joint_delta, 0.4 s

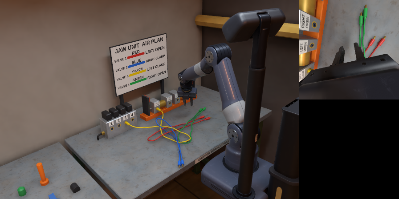R joints 13 37 82 -18 48 55, 560 -169 91, 17 -27 -95, -84 -54 0, 32. Torso joints 480. Base. Camera -505 933 868, 72 -54 -43, -63 -78 -7

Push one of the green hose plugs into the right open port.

R585543466484499549500 B500500500
